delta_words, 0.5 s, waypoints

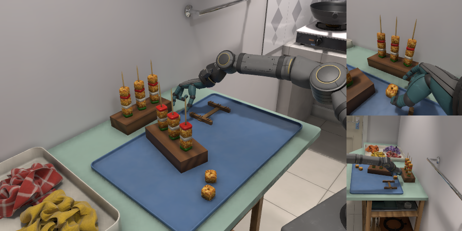R 0 522 940, -41 81 -42, -71 1 70, 32, tips 13 8 104, 13 70 105, 5 37 62. Base. Camera 578, -2 51 86, 100 5 0

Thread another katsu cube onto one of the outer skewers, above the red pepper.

R left 15 down 22 near 13 ccw 2 close 8t500506500i500494500m500500500 B500500500
